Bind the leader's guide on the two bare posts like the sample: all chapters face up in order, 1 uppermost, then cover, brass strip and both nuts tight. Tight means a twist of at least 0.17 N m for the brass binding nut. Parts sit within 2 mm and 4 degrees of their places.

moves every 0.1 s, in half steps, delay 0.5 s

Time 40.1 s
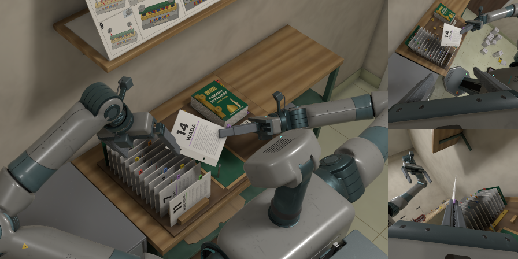C548 R533826540405492470473569567003e673796547 L485779481536589526593467482128e409755406

R541568516445536493500
R532564511446536495500
R522558507448532496500
R513548502462524497500
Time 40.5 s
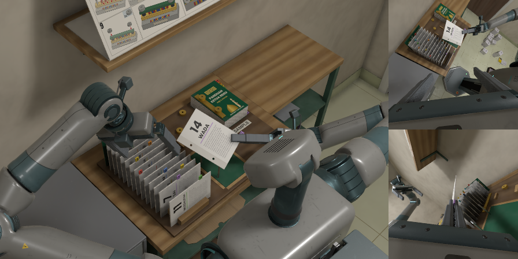C548 R544838545401489493488588545003e678794542 L485779481536589526593467482128e409755406

R506534499
R501520498
R501510498
hold
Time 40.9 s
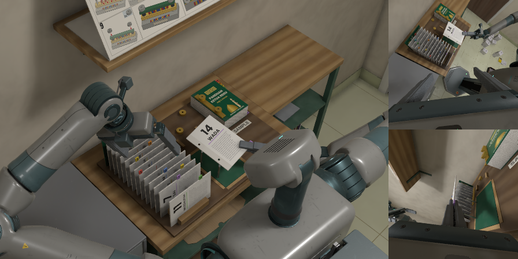C548 R551850549402494517497599516003e679795541 L485779481536589526593467482128e409755406

hold
hold
R503502500501498498500
R505504504
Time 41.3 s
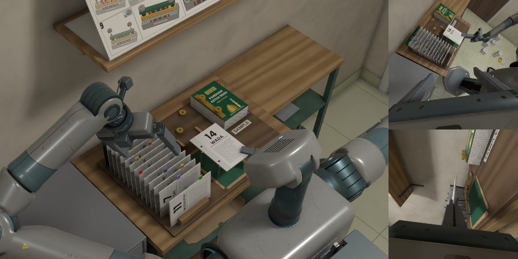C548 R553857549404500528499600499003e678799542 L485779481536589526593467482128e409755406

R506508505503498500500
R504510501
R501516498
R500520497
R500516497
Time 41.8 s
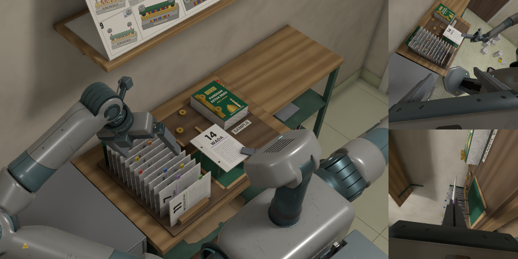C548 R553858550404500527500600499003e678799542 L485779481536589526593467482128e409755406

hold
R500502497
hold
hold
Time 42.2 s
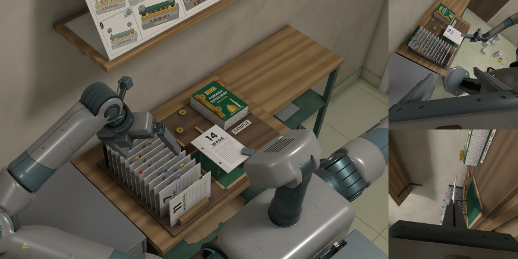C548 R554860550404500526500600501003e678800542 L485779481536589526593467482128e409755406

R500524497
R500546497e478534513
R500556497e476538515
R500544497500500500510e480532510
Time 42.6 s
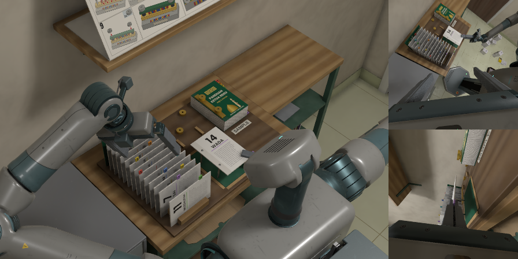C548 R554862550404500527500600500003e677801542 L485779481536589526593467482128e409755406

R501526498
hold
hold
hold
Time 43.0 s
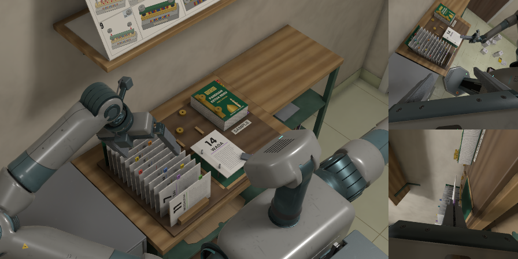C548 R554867550404500527500600500003e676804543 L485779481536589526593467482128e409755406

hold
R502498497
R519498492
R538498486
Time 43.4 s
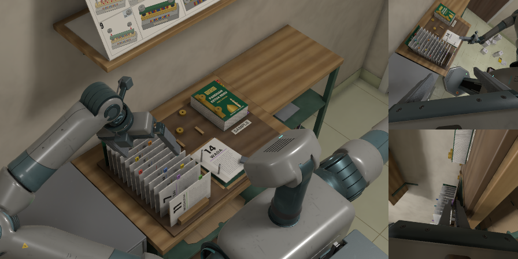C548 R554872550404500526500600500013e674808544 L485779481536589526593467482128e409755406

R557496481
R564486478503498500500
R541462479518486499500
R509436479536472499500
R474422485550462500500
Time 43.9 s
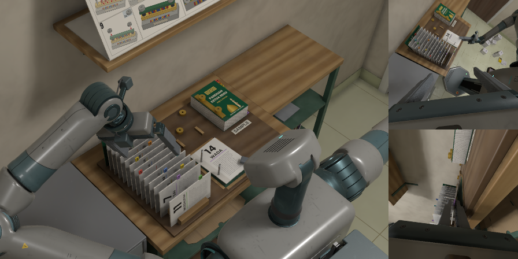C548 R555872550404500527500600500013e674808544 L485779481536589526593467482128e409755406

R453420489556458499500
R436428494556458499500
R428434498556458499500
R418442503556458499500
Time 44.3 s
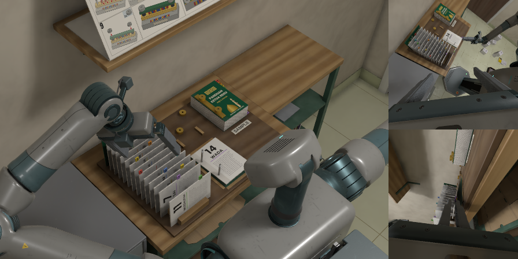C548 R563871548403500526500600501013e678801541 L485779481536589526593467482128e409755406

R411448508556458499500
R403454512556458499500
R399462514557458498500
R398470515557458498500
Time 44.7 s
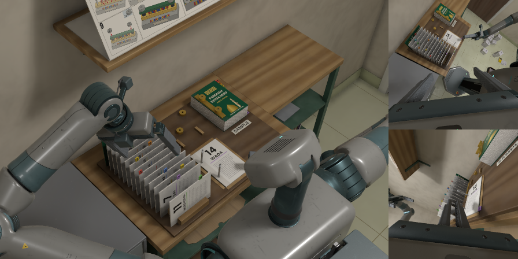C548 R558857546400496501497595532013e679795541 L485779481536589526593467482128e409755406

R398476515557460498500e404526568
R398482515556460499500e390516572
R401488515556458499500
R408496513557458498500
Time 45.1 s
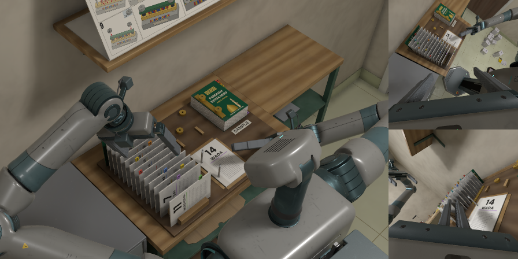C548 R543848547403500476485580558013e674798545 L485779481536589526593467482128e409755406

R414502510557458498500
R424510508557460498500
R434514505557460498500
R447520500557458498500
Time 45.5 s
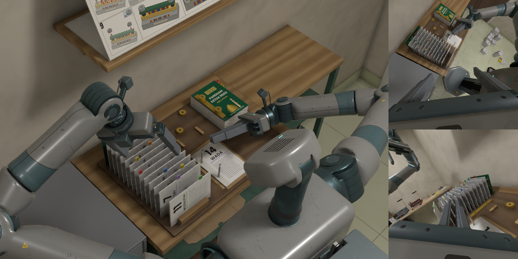C548 R526844550412511455469558575013e660803556 L485779481536589526593468482128e409755406

R461522498554460498500
R477518497538472499500
hold
hold
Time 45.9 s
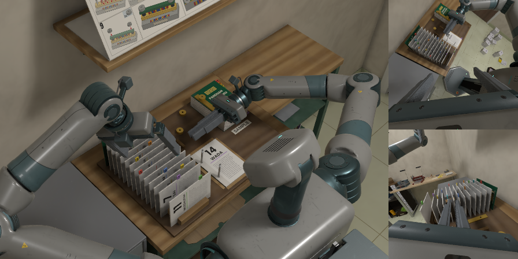C548 R511844552425529441449533580013e639802566 L485779481536589526593468482128e409755406

hold
hold
hold
R480514477
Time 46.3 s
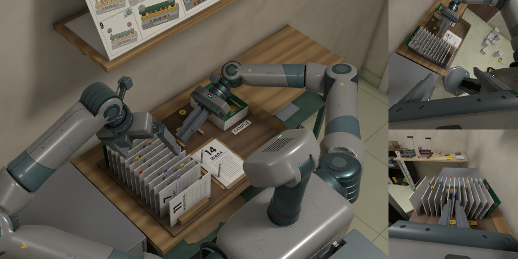C548 R503847552439548437432510573013e624799571 L485779481536589526593467482128e409755406

R463530457
R455538446
R461532455e462516504
R476518472e475504503
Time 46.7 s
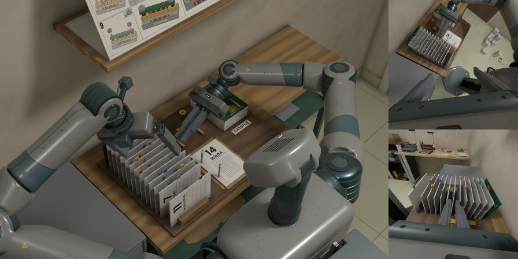C548 R503848552440550437431508572013e623798571 L485779481536589526593467482128e409755406

R491506486502500501487e486502502
Re492502501
hold
hold
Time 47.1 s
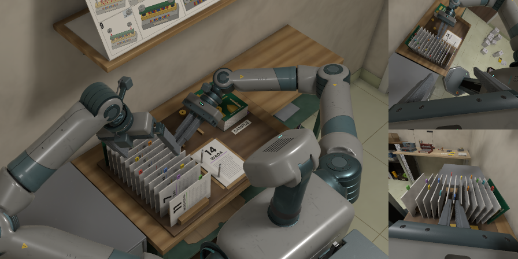C548 R497853547440550437431508572013e619800572 L485779481536589526593467482128e409755406

hold
R501496496503500502500
R504490495505500504500
R504468495
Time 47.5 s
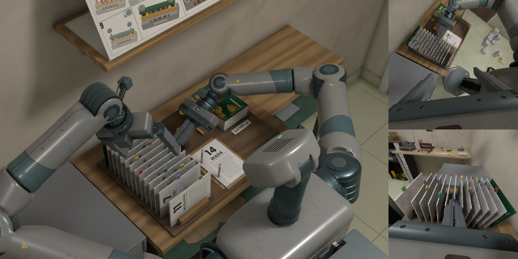C548 R495854544440550437431507572002e617801572 L485779481536589526593467482128e409755406

R501442498501500506500
R499406502493500510500
R496378505484500518500
R497358508475502526500e520494497
R499354512468504529500
R503376520460514523500
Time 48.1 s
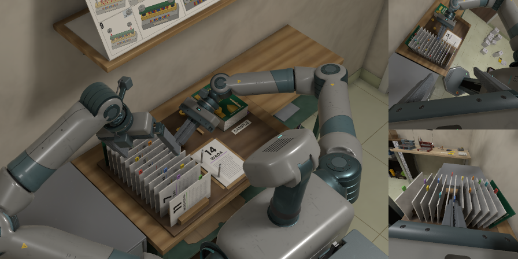C548 R495854544440550438431505572002e618800572 L485779481536589526593467482128e409755406

R506406525452524511500
R518440526446532502500
R531464521445536496500
R549484515444536495500
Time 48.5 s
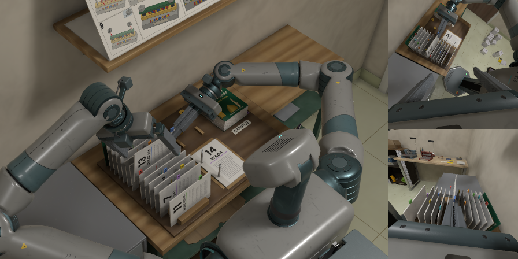C548 R495835545436541435431504572002e621797572 L485779481536589526593467482128e409755406

R564500511444536495500
R578516506444534495500
R586528502445534496500
R594538498445534496500
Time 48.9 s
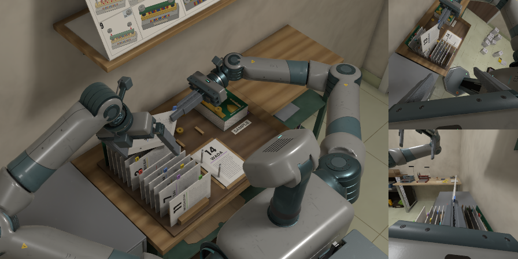C548 R495818549425518436438517577002e628799570 L485779481537589526593467482128e409755406

R598548496445534496500
R602556495444534495500e598484436
R604564491444534495500
R603568490445536493500
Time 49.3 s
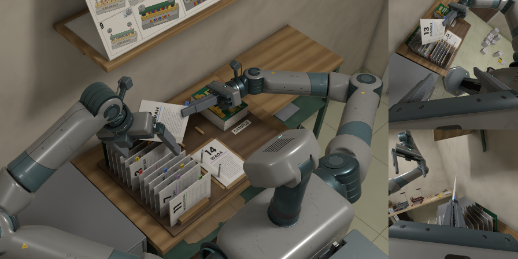C548 R503816551415504448454541579002e645803564 L485779481537589526593467482128e409755406

R600572490445536493500
R594572491445534493500
R587574491445534496500
R576574492445536496500
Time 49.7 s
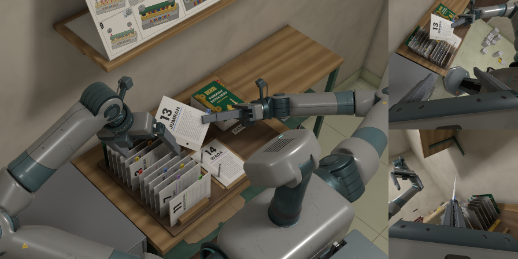C548 R521825552405492470473569567002e664804553 L485779481537589526593467482128e409755406

R566572492446536495500
R549568495445536493500
R536560495448532493500
R518548496462524497500
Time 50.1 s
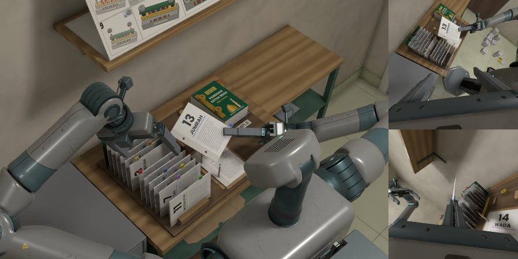C548 R539837550401490493488589545002e676798544 L485779481536589526593467482128e409755406

R508536496
R502522497
R500510497
R500502497
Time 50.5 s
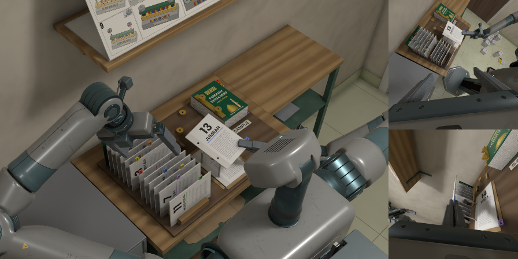C548 R551849549402494517497599516002e679796541 L485779481536589526593467482128e409755406

R500500497
hold
hold
hold
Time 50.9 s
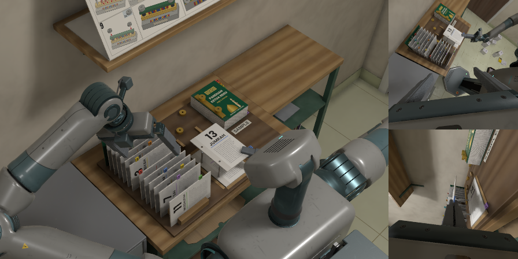C548 R553857549404499528499600499002e679799541 L485779481536589526593467482128e409755406

R503500502
R506502505501498498500
R506506505
R504508501
R501516498
R500522497
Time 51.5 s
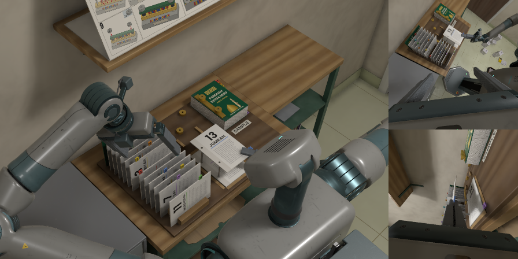C548 R553858549404500528499600500002e679800541 L485779481536589526593467482128e409755406

R500518497
hold
hold
hold
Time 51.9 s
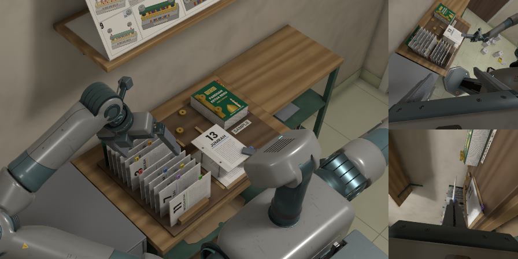C548 R554859550404500527500600500002e679799541 L485779481536589526593467482128e409755406

R500524497
R500548497
R500556497
R500544497500500500511
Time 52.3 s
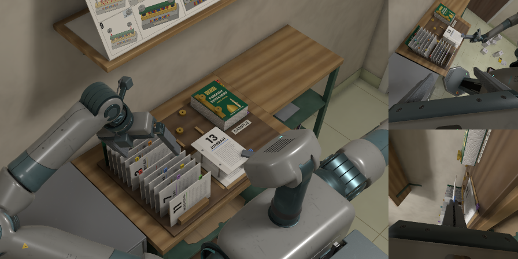C548 R554862550404500527500600500002e678802541 L485779481536589526593467482128e409755406

R500524497
hold
hold
hold
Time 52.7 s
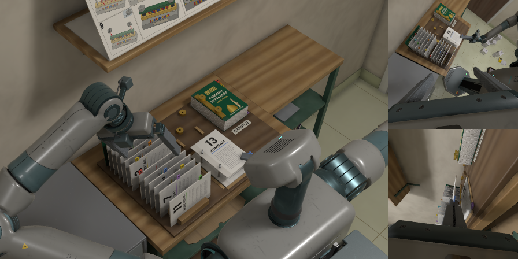C548 R554865550404500527500600500002e678805541 L485779481536589526593467482128e409755406

hold
R504498498
R519498492
R538498486
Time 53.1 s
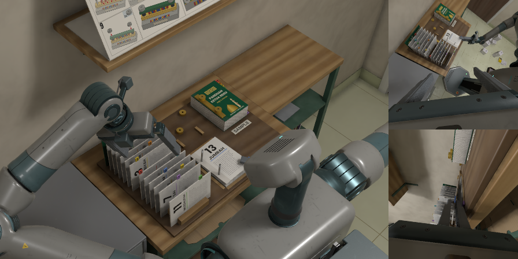C548 R554871550404500527500600500013e676809541 L485779481536589526593467482128e409755406

R557496481
R564488478503498500500
R543464477517486500500
R509438479536472499500
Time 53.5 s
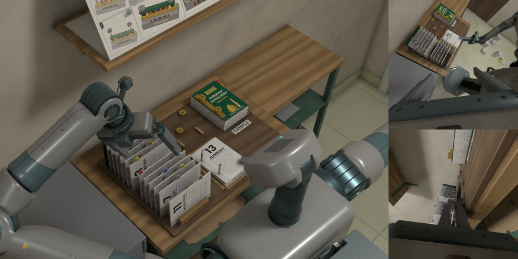C548 R554871550404500527500600500013e676809541 L485779481536589526593467482128e409755406

R476424482550462500500
R456424485556458499500
R444430488556458499500
R434436490556458499500
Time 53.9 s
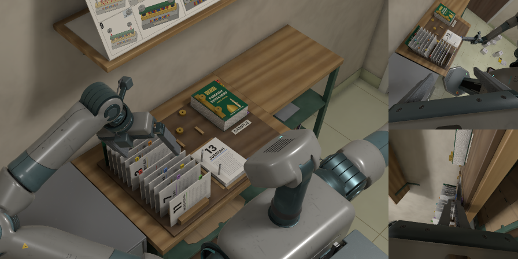C548 R563871547404500526500600501013e679804540 L485779481536589526593467482128e409755406

R426444494556458499500
R421450495556458499500
R416458499556458499500
R414464500556458499500
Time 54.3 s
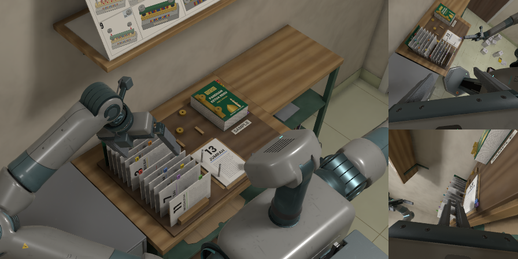C548 R560859545400496505498596527013e680796540 L485779481536589526593467482128e409755406

R410472502557458498500e437546547
R410478502557458498500e422540556
R410484502557458498500
R416490502557458498500
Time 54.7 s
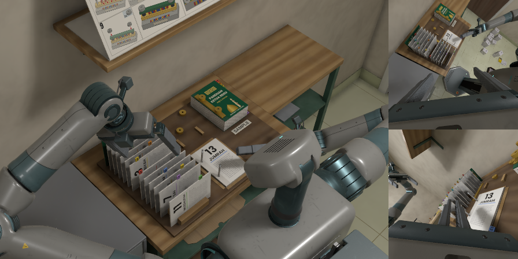C548 R547850544402499479487583555013e678796542 L485779481536589526593467482128e409755406

R420496502557458498500
R426502499557458498500
R434506498558458499500
R442512497558460499500
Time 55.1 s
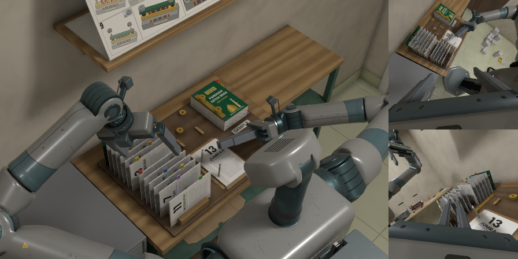C548 R532845545410509457471562573013e669804549 L485779481536589526593468482128e409755406

R455516493557460498500
R466518492554462498500
R480514493538472499500
hold
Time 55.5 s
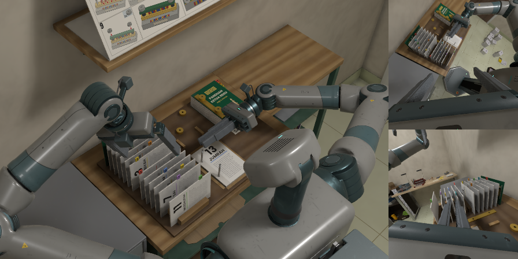C548 R519844545423526442452537580013e652808559 L485779481536589526593468482128e409755406

hold
hold
hold
hold
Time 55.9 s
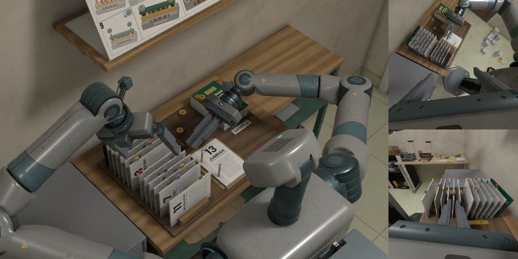C548 R511847544438546437434512574013e636807566 L485779481536589526593467482128e409755406

R481514476
R465530456502498501500e464512508
R455538446e458516509
R461530455e462516507
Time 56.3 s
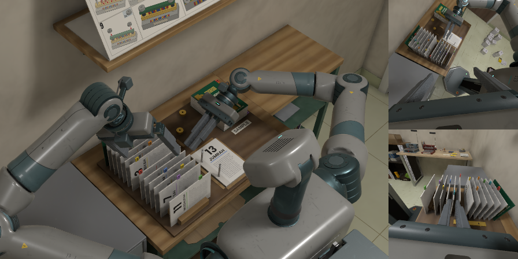C548 R510848544440550437431508572013e633806568 L485779481536589526593467482128e409755406

R476518472
R489508484500500500487
hold
hold
hold
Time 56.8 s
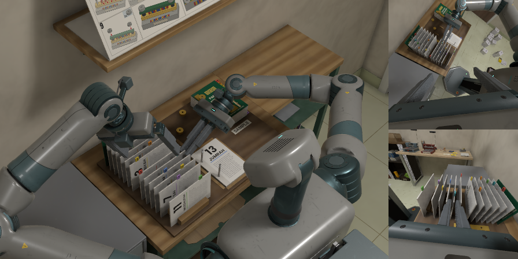C548 R506852539441550437430507571013e629807568 L485779481536589526593467482128e409755406

hold
R504496495503500502500
R505490494505500504500
R504468495505500504500
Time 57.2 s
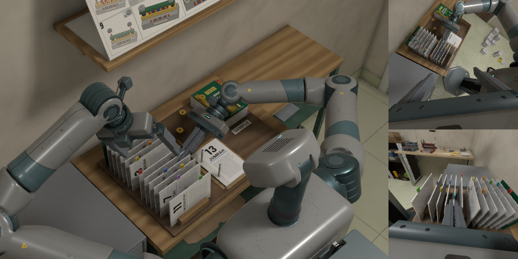C548 R503854536440550437430507571003e627809569 L485779481536589526593467482128e409755406

R501442498502500504500
R499406502493500510500
R496380505485500516500
R497358508475500526500
R499352512468504529500
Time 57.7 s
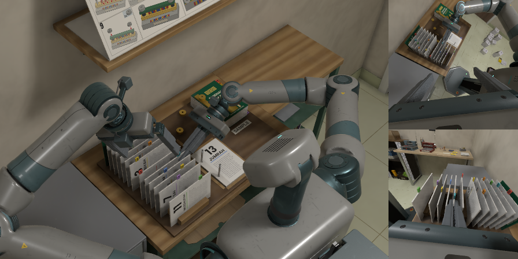C548 R503854536440550438431505572002e627808569 L485779481536589526593467482128e409755406

R501376518460514523500e527506491
R505408526452526511500
R513442530446532502500
R525466529444536498500
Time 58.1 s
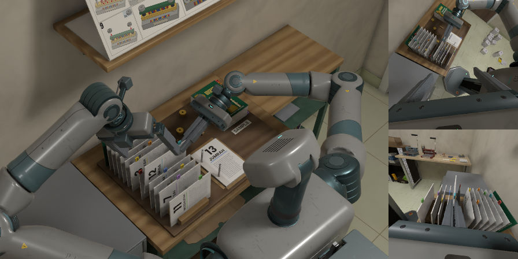C548 R503838536437544436430504572002e629805569 L485779481536589526593467482128e409755406

R541486526445536496500
R556500522444536495500
R568516519444534495500
R576528515444534495500
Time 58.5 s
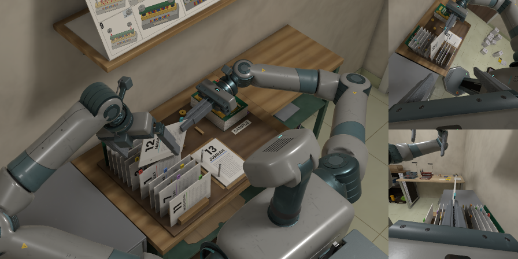C548 R503819540427521435436514576002e634805567 L485779481537589526593467482128e409755406

R582540514446534495500
R586548512446536495500
R591556509445536493500
R592564507444536495500
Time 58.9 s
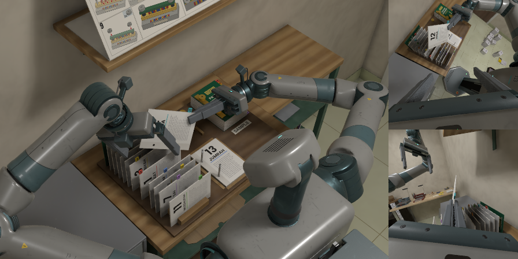C548 R510817545415504448454541579002e648808562 L485779481537589526593467482128e409755406

R592570504444534495500
R589574505444534495500
R582574504445536493500
R578574504445536493500
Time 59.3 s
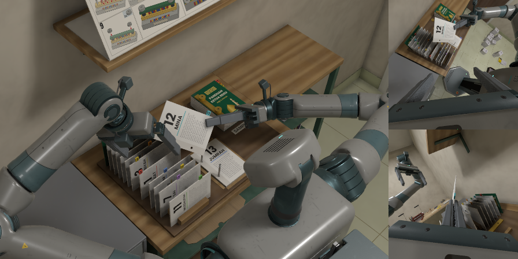C548 R524824548406493467471566569002e665807551 L485779481537589526593467482128e409755406

R568572504445536493500
R559570502446536495500
R544566501446536495500
R533562500448534496500
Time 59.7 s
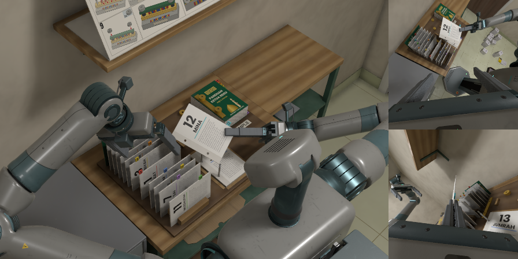C548 R539836549401489490486587548002e677800543 L485779481536589526593467482128e409755406

R518550499462524497500
R507536498
R501520498
R500510497
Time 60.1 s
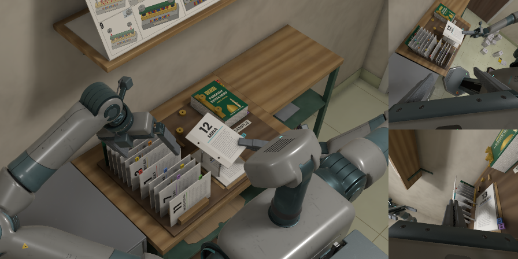C548 R551848550401494514497598520002e680795540 L485779481536589526593467482128e409755406

hold
hold
hold
R500504497
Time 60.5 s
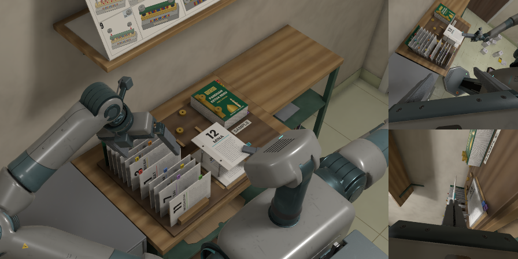C548 R554857550404500527500600500002e681799539 L485779481536589526593467482128e409755406

R500512497
R500520497
R501524498e494522501
R501518498e492516504
R500508497
hold
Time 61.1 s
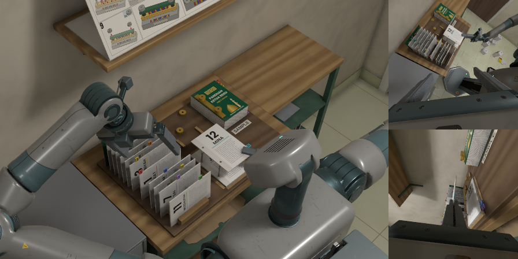C548 R554858550404500527500600500002e680800539 L485779481536589526593467482128e409755406

hold
hold
R500522497
R500544497
